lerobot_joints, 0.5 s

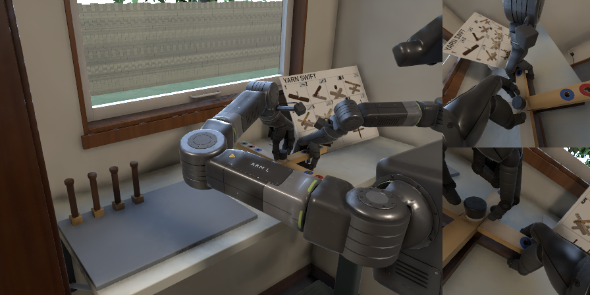R joints 99 46 -90 111 62 -65 69, 539 -117 900, -1 18 -98, 99 10 0, 30, tips 15 23 124, 22 68 126, 5 69 126, -13 68 122, -27 65 109. L joints 103 25 -80 88 97 -66 -4, 529 -11 977, 0 1 -100, -38 92 1, 42, tips 15 -18 124, 24 -76 125, 6 -75 125, -10 -41 59, -21 -39 54. Torso joints 204. Base. Camera -246 672 1406, 79 -48 -37, -52 -85 -1
{"right_j1.pos": 99.1, "right_j2.pos": 45.5, "right_j3.pos": -89.6, "right_j4.pos": 110.7, "right_j5.pos": 61.8, "right_j6.pos": -65.4, "right_j7.pos": 69.1, "right_grip.pos": 31, "right_thumb_x.pos": 14.9, "right_thumb_y.pos": 23.2, "right_thumb_z.pos": 124.2, "right_index_x.pos": 21.8, "right_index_y.pos": 68.0, "right_index_z.pos": 125.5, "right_middle_x.pos": 4.7, "right_middle_y.pos": 68.6, "right_middle_z.pos": 125.6, "right_ring_x.pos": -12.9, "right_ring_y.pos": 68.2, "right_ring_z.pos": 121.8, "right_little_x.pos": -27.3, "right_little_y.pos": 64.9, "right_little_z.pos": 109.2, "left_j1.pos": 102.6, "left_j2.pos": 25.3, "left_j3.pos": -79.7, "left_j4.pos": 88.0, "left_j5.pos": 96.6, "left_j6.pos": -66.0, "left_j7.pos": -4.5, "left_grip.pos": 44, "left_thumb_x.pos": 15.4, "left_thumb_y.pos": -18.3, "left_thumb_z.pos": 124.2, "left_index_x.pos": 23.5, "left_index_y.pos": -75.7, "left_index_z.pos": 125.4, "left_middle_x.pos": 6.3, "left_middle_y.pos": -75.4, "left_middle_z.pos": 125.2, "left_ring_x.pos": -10.0, "left_ring_y.pos": -40.8, "left_ring_z.pos": 58.5, "left_little_x.pos": -21.2, "left_little_y.pos": -39.5, "left_little_z.pos": 53.8, "t1.pos": 204.0, "forward.pos": 0.0, "left.pos": 0.0, "turn_left.pos": 0.0}

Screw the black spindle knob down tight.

{"right_j1.pos": 98.9, "right_j2.pos": 45.5, "right_j3.pos": -89.7, "right_j4.pos": 110.6, "right_j5.pos": 61.7, "right_j6.pos": -65.2, "right_j7.pos": 69.1, "right_grip.pos": 16, "right_thumb_x.pos": 17.3, "right_thumb_y.pos": 57.2, "right_thumb_z.pos": 112.2, "right_index_x.pos": 20.5, "right_index_y.pos": 47.8, "right_index_z.pos": 119.1, "right_middle_x.pos": 4.8, "right_middle_y.pos": 60.3, "right_middle_z.pos": 123.0, "right_ring_x.pos": -12.0, "right_ring_y.pos": 62.2, "right_ring_z.pos": 119.8, "right_little_x.pos": -27.2, "right_little_y.pos": 65.1, "right_little_z.pos": 109.1, "left_j1.pos": 110.0, "left_j2.pos": 19.2, "left_j3.pos": -88.1, "left_j4.pos": 99.0, "left_j5.pos": 67.4, "left_j6.pos": -83.0, "left_j7.pos": 73.6, "left_grip.pos": 42, "left_thumb_x.pos": 14.9, "left_thumb_y.pos": -18.8, "left_thumb_z.pos": 124.2, "left_index_x.pos": 23.6, "left_index_y.pos": -74.9, "left_index_z.pos": 125.3, "left_middle_x.pos": 6.3, "left_middle_y.pos": -74.9, "left_middle_z.pos": 125.3, "left_ring_x.pos": -10.2, "left_ring_y.pos": -40.2, "left_ring_z.pos": 64.3, "left_little_x.pos": -21.2, "left_little_y.pos": -39.3, "left_little_z.pos": 57.4, "t1.pos": 205.2, "forward.pos": -0.1, "left.pos": 0.1, "turn_left.pos": 0.0}
